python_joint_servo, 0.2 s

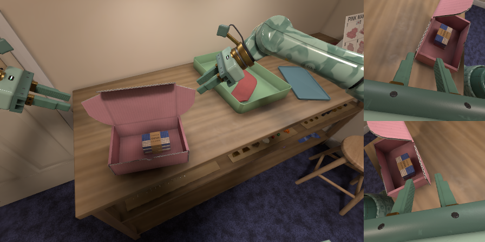R joints 86 51 -72 93 131 -71 -22, 563 -155 1014, 16 71 -68, 97 -23 -1, 36. L joints 91 61 -79 91 145 -75 -33, 553 231 1021, 15 -72 -67, -97 -24 3, 36. Torso joints 286. Base. Head -11 48. Camera 164 -15 1319, 65 -13 -75, -19 -98 0
right.servo_j([1.494, 0.889, -1.253, 1.630, 2.295, -1.247, -0.380])
right.gripper.move(0.036)
left.servo_j([1.588, 1.056, -1.375, 1.586, 2.530, -1.304, -0.573])
left.gripper.move(0.036)
torso.move(0.286)
base.move(0.000, 0.000, 0.000)
head.move(-0.193, 0.845)

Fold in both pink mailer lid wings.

right.servo_j([1.462, 0.705, -1.245, 1.363, 2.448, -1.427, -0.612])
left.servo_j([1.554, 0.866, -1.393, 1.354, 2.640, -1.442, -0.771])
